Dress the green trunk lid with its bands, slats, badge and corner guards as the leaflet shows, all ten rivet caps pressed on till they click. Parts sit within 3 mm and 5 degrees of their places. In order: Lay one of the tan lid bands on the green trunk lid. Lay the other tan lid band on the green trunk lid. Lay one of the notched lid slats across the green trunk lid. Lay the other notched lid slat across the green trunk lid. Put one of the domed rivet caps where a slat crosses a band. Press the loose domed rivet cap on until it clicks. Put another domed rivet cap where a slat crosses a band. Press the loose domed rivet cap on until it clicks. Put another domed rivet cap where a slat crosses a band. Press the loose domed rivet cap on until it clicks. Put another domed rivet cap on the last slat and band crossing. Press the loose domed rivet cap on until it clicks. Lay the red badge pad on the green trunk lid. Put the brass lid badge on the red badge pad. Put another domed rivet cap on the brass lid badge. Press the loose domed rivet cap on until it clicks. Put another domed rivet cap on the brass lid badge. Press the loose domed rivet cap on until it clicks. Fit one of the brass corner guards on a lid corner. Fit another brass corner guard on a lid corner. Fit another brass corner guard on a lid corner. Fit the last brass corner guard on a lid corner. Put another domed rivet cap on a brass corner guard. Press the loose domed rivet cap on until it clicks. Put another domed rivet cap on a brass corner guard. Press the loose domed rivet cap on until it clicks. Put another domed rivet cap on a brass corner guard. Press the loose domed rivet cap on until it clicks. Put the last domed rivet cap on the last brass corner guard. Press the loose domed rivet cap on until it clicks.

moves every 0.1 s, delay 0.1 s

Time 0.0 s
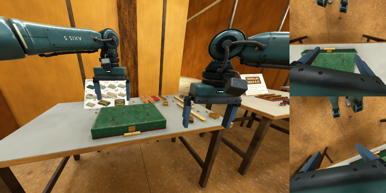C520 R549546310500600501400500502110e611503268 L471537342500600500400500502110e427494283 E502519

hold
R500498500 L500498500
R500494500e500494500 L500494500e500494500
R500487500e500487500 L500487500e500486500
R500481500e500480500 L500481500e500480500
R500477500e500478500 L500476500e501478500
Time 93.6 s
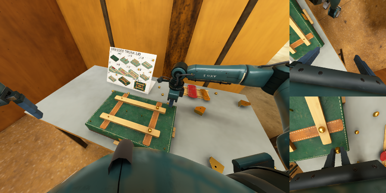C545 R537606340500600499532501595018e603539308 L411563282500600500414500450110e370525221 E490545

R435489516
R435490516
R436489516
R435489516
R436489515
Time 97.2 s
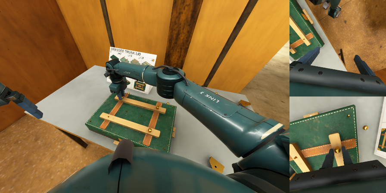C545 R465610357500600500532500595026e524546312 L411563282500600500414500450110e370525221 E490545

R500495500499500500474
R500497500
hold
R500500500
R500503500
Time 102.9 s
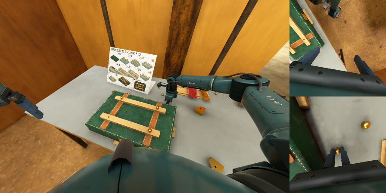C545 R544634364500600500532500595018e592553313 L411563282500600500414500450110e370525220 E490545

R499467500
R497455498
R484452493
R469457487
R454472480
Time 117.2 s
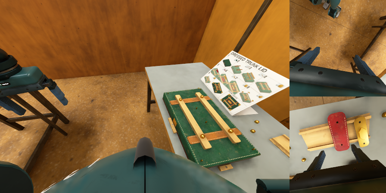C545 R692613267499600500525500403083e638539219 L421563298500600500406500466110e371525244 E500545

R510518499
R503511500
R501505500
hold
hold
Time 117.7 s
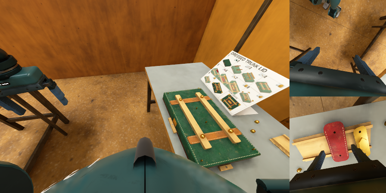C545 R698621265500600500525500403083e639540227 L421563298500600500406500466110e371525244 E500545

hold
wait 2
R501506500
R502511500
R502517501
R502520500
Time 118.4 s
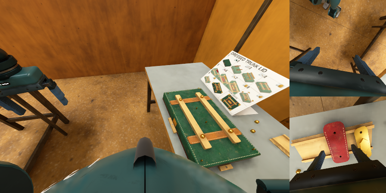C545 R698623266500600500525500403083e639540229 L421563298500600500406500466110e371525244 E500545

R502517500
R501510500
R500504500
R500502500
hold
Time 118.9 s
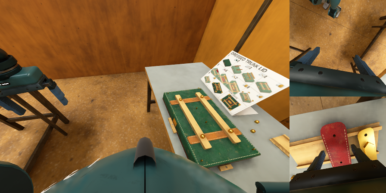C545 R698631266500600500525500403083e639541235 L421563298500600500406500466110e371525244 E500545

R500500500500500500460
R500500500500500500460
R500500500500500500460
R500500500500500500460
R500500500500500500490
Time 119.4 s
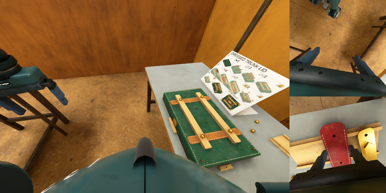C545 R698631266500600500525500403070e639541236 L421563298500600500406500466110e371525244 E500545

R500500500500500500490
R500500500500500500490
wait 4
R498493501
R494486502500498500500e500494482 Le501500500
R483476508500494501500e499490470
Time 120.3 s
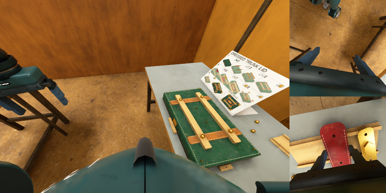C545 R698629266500600500525500403069e639541234 L421563298500600500406500466110e371525244 E500545

R471470515500489501500
R461470524500485500500
R454477527500483500500
R449483530500480501500
R447488530500479501500
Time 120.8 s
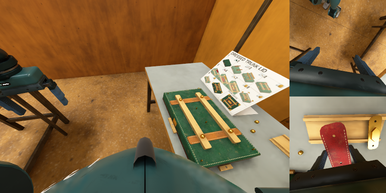C545 R680616276501600500547500412069e638536219 L421563298500600500406500466110e371525244 E500545

R447491530500478501500
R448492530500478501500e501502503
R448492530500476501500
R449491530500476501500
R450491529500476501500
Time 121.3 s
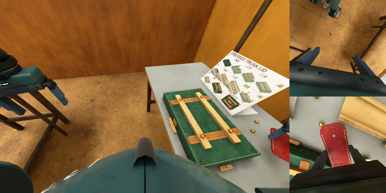C545 R653610291501600500579500438069e638535219 L421563298500600500406500466110e371525244 E500545

R449492529500477501500
R449492529500477500500
R449491530500477500500
R449491530500477500500
R449492530499478501500
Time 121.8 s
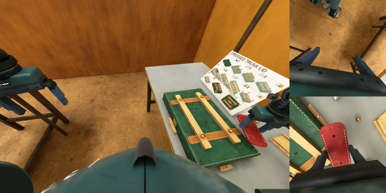C545 R626606306501600500597499476069e639537231 L421563298500600500406500466110e371525244 E500545

R447491530500479501500
R447492531500481500500
R446495531500482500500e490502550
R446499531500484500500e486502551
R454507527500490500500e484504545
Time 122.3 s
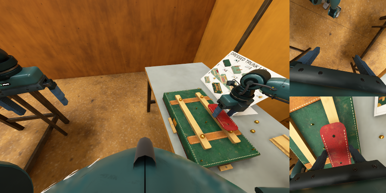C545 R600603319501600500600499509069e636540254 L421563298500600500406500466110e371525244 E500545

R462515521e485506536
R477517513501499501500
R489516507
R497510502
R499505500500500500500
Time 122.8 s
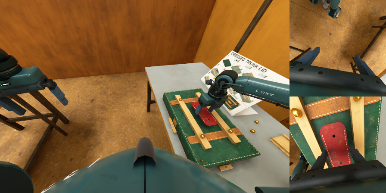C545 R584609329500600500598500519069e630542270 L421563298500600500406500466110e371525244 E500545

R500501500
hold
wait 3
R500501501
R500503501501500500500
R501505501
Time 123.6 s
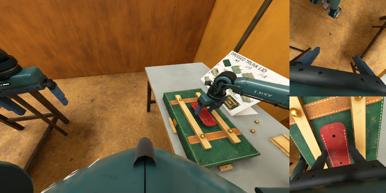C545 R583610329500600500598500519069e630543271 L421563298500600500406500466110e371525244 E500545

R501505501
R500505501
R499506500
R500506500
R500505500
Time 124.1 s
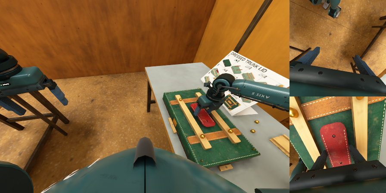C545 R584613329500600501598500519069e629543271 L421563298500600500406500466110e371525244 E500545

R500505500
R500505500
R500505500
R500505500
R500505500
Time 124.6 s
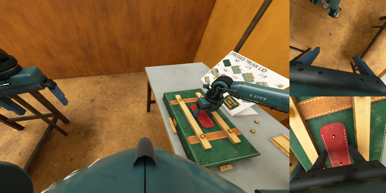C545 R584616329500600501598500519069e629544271 L421563298500600500406500466110e371525244 E500545

hold
hold
R500500500500501500500
hold
hold
R500500500500500500510
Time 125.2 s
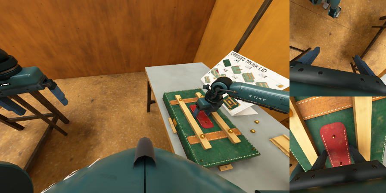C545 R584617329500600501598500518069e629545271 L421563298500600500406500466110e371525244 E500545

hold
hold
hold
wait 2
R501493499
R503484497500501500500
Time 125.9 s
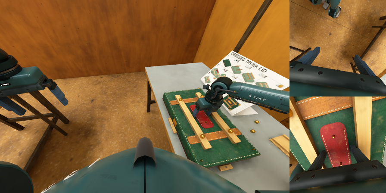C545 R584617329500600501598500518079e629545271 L421563298500600500406500466110e371525244 E500545

R511472491500504500500
R522466483500508500463
R534471474500512500500
R543482466500515500500
R547494463499516500500
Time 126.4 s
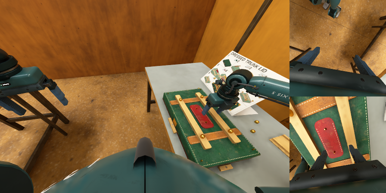C545 R592604323500600502600500508066e635540260 L421563298500600500406500466110e371525244 E500545

R549501462499517500500
R548506462499518500500
R548508462500519500500
R547508463500519500500e499495452
R547508463500520500500e497498456
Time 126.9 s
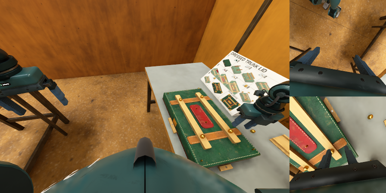C545 R618604304500600501597500476042e639537232 L421563298500600500406500466110e371525244 E500545

R547508463500520500500
R547508463499520500500
R547508463499520500500
R547508464500520499500
R547508463500520499500e492499476
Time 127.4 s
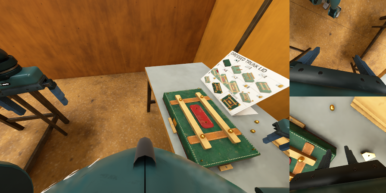C545 R640608287500600500584500446042e636534212 L421563298500600500406500466110e371525244 E500545

R548508462499520500500
R548508463500519500500
R547508463500518499500
R547507463500517499500e498504494
R548508462500516500500
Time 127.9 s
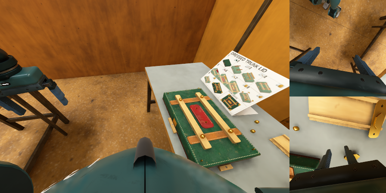C545 R668612266500600500558500418042e633534203 L421563298500600500406500466110e371525244 E500545

R548509463500514500500
R548509463500513499500
R543509467500509499500
R537510471
R526509481e505511515
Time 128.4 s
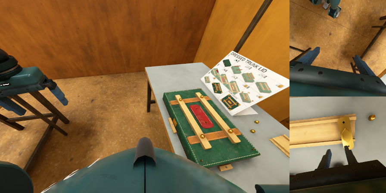C545 R692617247500600501536501407042e634537207 L421563298500600500406500466110e371525244 E500545

R516507489
R508505495
R503503497
hold
hold
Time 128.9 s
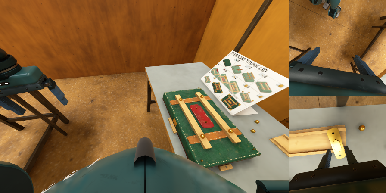C545 R700620241500600500536500407042e636540212 L421562298500600500406500466110e371525244 E500545

hold
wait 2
R500504502499498500500
R500510503499496501500
R500517503500496501500
R500520501500497500500
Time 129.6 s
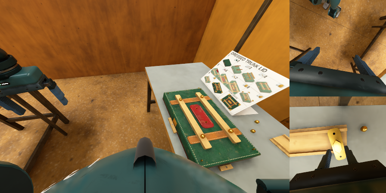C545 R700623242499600499539500408042e637541213 L421562298500600500406500466110e371525244 E500545

R500517500
R500510500
R501504500
hold
hold
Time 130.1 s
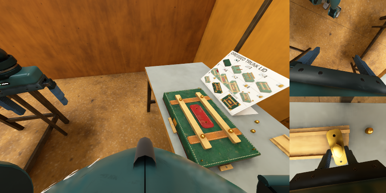C545 R700630242500600499541500409042e637543217 L421562298500600500406500466110e371525244 E500545

R500500500500500500460
R500501500500500500460
R500501500500500500460
hold
hold
hold
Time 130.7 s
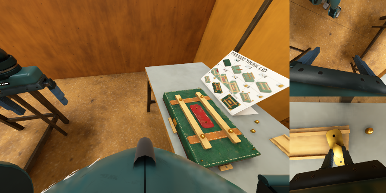C545 R700630242500600499541500409027e637543217 L421562298500600500406500466110e371525244 E500545

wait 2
R497494502
R492487506500498500500
R480481514500495500500
R469478523500491500500e494487475
R460478531500488500500e493489476
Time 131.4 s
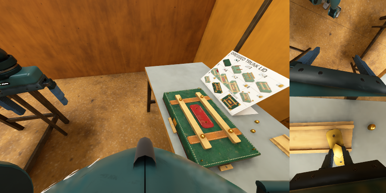C545 R695624246500600499545500411027e636540213 L421562298500600500406500466110e371525244 E500545

R456482534500486501500e494491483 Le500500500
R453486537500484501500e496492491
R453488536500483501500e498494496
R452489537500482501500e500498500
R452490536500482501500
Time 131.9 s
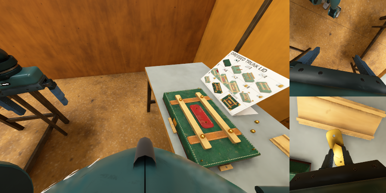C545 R672616264501600499568499426027e634535204 L421563298500600500406500466110e371525244 E500545

R452490537500481501500
R453490536500481501500
R453490537500481501500
R454490536500481500500
R454489536501480500500e507505524
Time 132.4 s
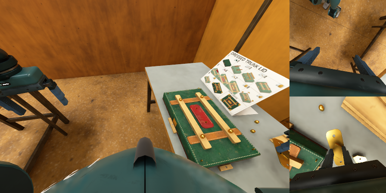C545 R646610282500600499588499453027e636534210 L421563298500600500406500466110e371525244 E500545

R454489536501480501500e507507529
R453489537500481501500e507506535
R452489538500482500500
R453489537500482500500
R452489537500483501500
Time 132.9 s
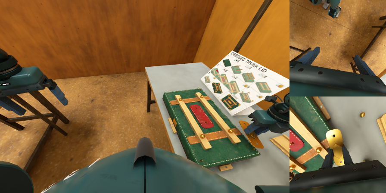C545 R622605301501600500599499486027e639537227 L421563298500600500406500466110e371525244 E500545

R452490537500484501500
R452491537500485500500
R451494538501486500500
R452498537501488500500
R458506532500493500500e483502549
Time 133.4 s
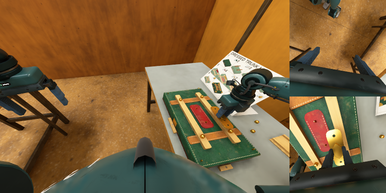C545 R596601320500600500599500514027e637539254 L421563298500600500406500466110e371525244 E500545

R466513526500497500500
R480515516
R491514507
R498510502
hold
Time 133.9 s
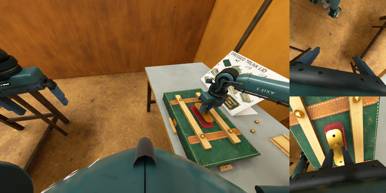C545 R583607329500600500598500518027e630541271 L421563298500600500406500466110e371525244 E500545

R500501500
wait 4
R500501500
R500503500
R500504500501500501500
R500505500
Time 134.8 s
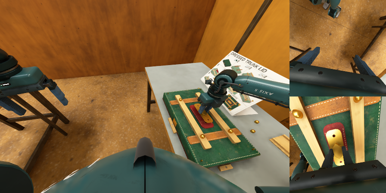C545 R584609329500600500598500518027e629542271 L421563298500600500406500466110e371525244 E500545

R500505500
R501505500
R500505501
R500505500
R500505500
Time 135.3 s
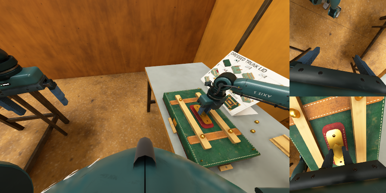C545 R584612329499600501598501518027e630543271 L421563298500600500406500466110e371525244 E500545

R500504500
R500505500
R500505500
R500504500
hold
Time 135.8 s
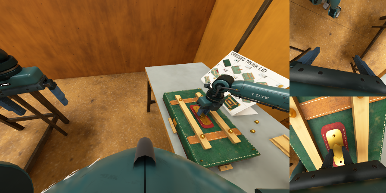C545 R584614329499600501598501518027e629544271 L421563298500600500406500466110e371525244 E500545

hold
R500500500501500500510
R500500500501500500509
hold
hold
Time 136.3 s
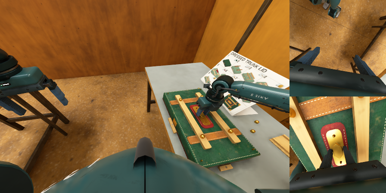C545 R584615329500600501598500518037e629544271 L421563298500600500406500466110e371525244 E500545

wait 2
R500493499
R502484498500501500500
R511473492501504500500
R521467483502508500500
R533472473503512501500
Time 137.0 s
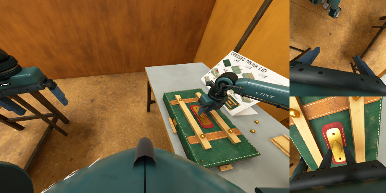C546 R585609328500600502599500516036e631542268 L421563297500600500406500466110e371525244 E500545

R542485466503513501500
R548497462504515500500
R548504461504516499500
R547508461504517499500
R546509462504517499500e499494441
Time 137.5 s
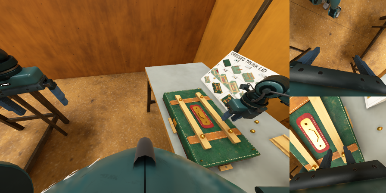C545 R607602311500600509600500492036e639538239 L421563298500600500406500466110e371525244 E500545

R546510462504518499500e495496443
R546510463505518498500e490497450
R547510463505519498500e488496452
R547510463504519497500
R547509463504520497500
